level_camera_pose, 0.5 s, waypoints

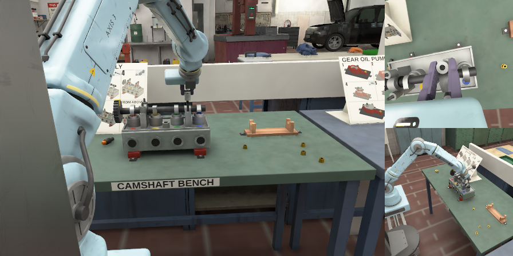R -13 202 923, -3 79 61, 100 0 4, 18. Base. Camera 395, -1 34 94, 100 2 0
R497551481497579561600500504018 B500500500

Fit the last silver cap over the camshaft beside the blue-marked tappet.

R497554481497579561600500504010
